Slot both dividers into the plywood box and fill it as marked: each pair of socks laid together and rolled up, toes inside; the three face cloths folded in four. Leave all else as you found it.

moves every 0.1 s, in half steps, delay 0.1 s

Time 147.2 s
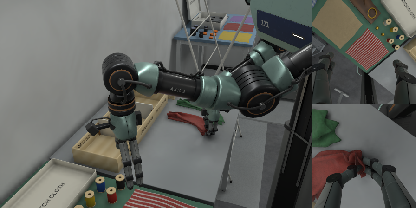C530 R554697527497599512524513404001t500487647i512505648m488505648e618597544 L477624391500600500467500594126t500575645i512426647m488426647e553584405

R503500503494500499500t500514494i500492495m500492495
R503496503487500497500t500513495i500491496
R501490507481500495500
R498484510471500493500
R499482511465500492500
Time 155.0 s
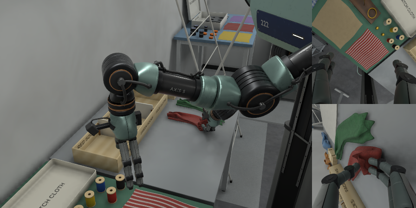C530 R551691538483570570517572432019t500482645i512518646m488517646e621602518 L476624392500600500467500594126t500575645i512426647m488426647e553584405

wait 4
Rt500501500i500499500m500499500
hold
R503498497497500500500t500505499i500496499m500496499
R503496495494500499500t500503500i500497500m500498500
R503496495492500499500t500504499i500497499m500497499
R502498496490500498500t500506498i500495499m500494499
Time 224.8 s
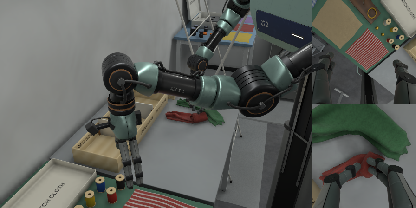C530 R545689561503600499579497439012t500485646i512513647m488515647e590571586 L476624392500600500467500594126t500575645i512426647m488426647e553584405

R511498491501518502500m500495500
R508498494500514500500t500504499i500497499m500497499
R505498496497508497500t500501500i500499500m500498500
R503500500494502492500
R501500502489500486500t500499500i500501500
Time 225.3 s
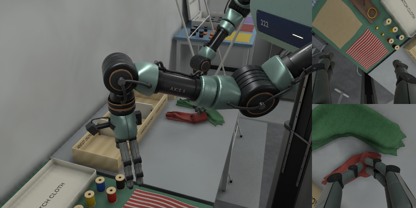C530 R546689560503600498571496429003t500490645i512509646m488510646e591571586 L477624392500600500467500594126t500575645i512426647m488426647e553584405

R500500503485502482500t500499500i500501500
R497502503482502478500
R498502501478500474500
R498502501475500474500
R498502501475502474500t500499500i500501500m500501500
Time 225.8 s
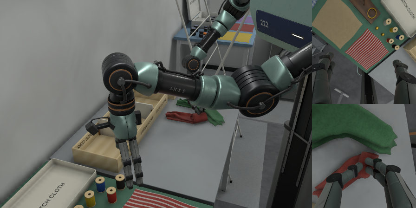C530 R546690560523595481566470432004t500489646i512510647m488510647e584576584 L476624392500600500467500594126t500575645i512426647m488426647e553584405

R498502501475502476500
R498502501476502481500t500499500i500501500m500502500
R500500500480502485500t500499500i500501500m500501500
R502500499484502490500t500498500i500502500m500502500
R503498500488506495500
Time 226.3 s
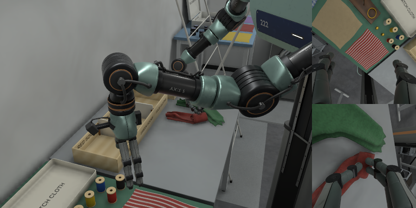C530 R545690560539583460557444440007t500488646i512511647m488511647e578586578 L476624392500600500467500594126t500575645i512426647m488426647e553584405

R504498499490510498500t500496500i500504500m500504500
R504496499492514496500
R503494497492518494500t500497500i500504500m500504500
R502494496495518494500t500497500i500504500m500504500
R503496495499514496500t500496500i500504500m500504500
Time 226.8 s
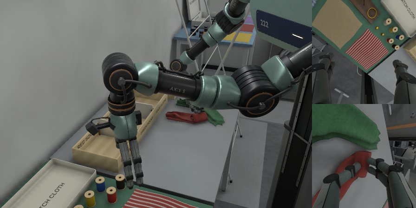C530 R546690560537577448547436439016t500483646i512516647m488516647e577587577 L477624392500600500467500594126t500575645i512426647m488426647e553584405

R505498496506512498500t500496500i500504500m500504500
R506498495511510501500t500496500i500503500m500503500
R506498492516508507500t500496500i500504500m500504500
R507498489524510514500
R508496488528510518500t500496500i500504500m500504500
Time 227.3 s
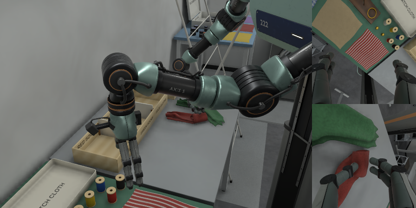C530 R546690558531583453541444428027t500477646i512521647m488521647e582581581 L476624392500600500467500594126t500575645i512426647m488426647e553584405

R510498487528510518500i500504500m500504500
R508498488528508518500t500496500i500504500m500504500
R505498488528508518500t500497500i500503500m500503500
R504500489527506517500t500496500i500503500m500503500
R505504488526506515500i500503500m500503500
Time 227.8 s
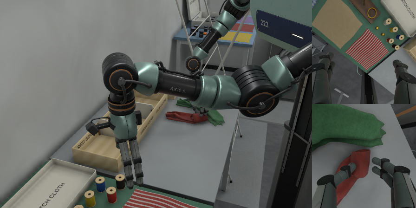C530 R547690556512596475542472413037t500472646i512526647m488526647e589572585 L476624392500600500467500594126t500575645i512426647m488426647e553584405

R507504489527506514500t500497500i500503500m500503500
R505504491529506513500t500497500i500503500m500503500
R505506493529504513500t500498500
R503506495529504513500
R502506496531502513500
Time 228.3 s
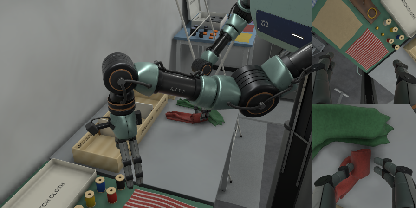C530 R548692554500600500539500408045t500468646i512530647m488530647e600579578 L476624392500600500467500594126t500575645i512426647m488426647e553584405

R502508496533500514500t500501500i500499500m500499500
R503508497533500514500
R502506499533500514500
R502504499527500511500
R503502500519500507500
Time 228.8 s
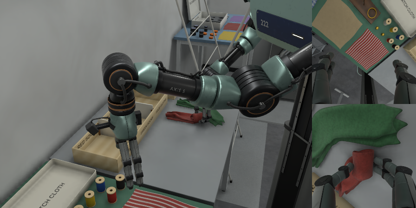C530 R547694554488596527537529412044t500469646i512530647m488530647e611589564 L476624392500600500467500594126t500575645i512426647m488426647e553584405

R502500499
hold
hold
R503500500
R503498500503500500500t500501500i500499500m500499500
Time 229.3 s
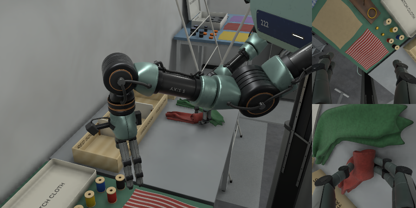C530 R547695554485593534536537414044t500469646i512530647m488530647e614592559 L476624392500600500467500594126t500575645i512426647m488426647e553584405

R503496497512500505500
R503496495520500509500
R505496493527500511500t500505499i500497499m500496499
R505494493529500513500t500508498i500494499m500494499
R505496493520500509500t500510497i500493498m500492498
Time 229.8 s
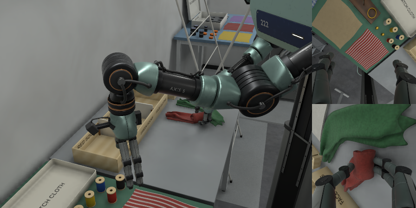C530 R548694554479585549533553422038t500472645i512528646m488527646e619596546 L476624392500600500467500594126t500575645i512426647m488426647e553584405

R505498496512500505500t500508498i500493499m500493499
R502500499508500504500t500506499i500495499m500494499
R502502499505500503500t500504500i500495500
R502504499504500502500t500503500i500496500m500496500
Rt500503500i500496500m500496500
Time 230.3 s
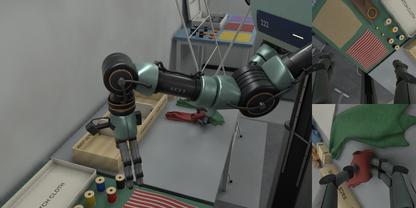C530 R548694553476578557530562428019t500482643i512519645m488519645e620598540 L476624392500600500467500594126t500575645i512426647m488426647e553584405

R503500500t500504500i500496500m500496500
Rm500496499
R503500500497500500500t500504499i500496499m500496499
Rt500504499i500496499m500496499
hold
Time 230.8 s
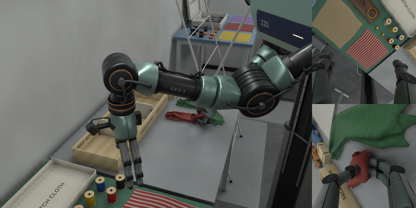C530 R548695553476579557530562428012t500486643i512515645m488515645e620598541 L476624392500600500467500594126t500575645i512426647m488426647e553584405

R503500500499500498500
Ri500497500m500497500
R500498500t500504499
Ri500496499
Rm500496499
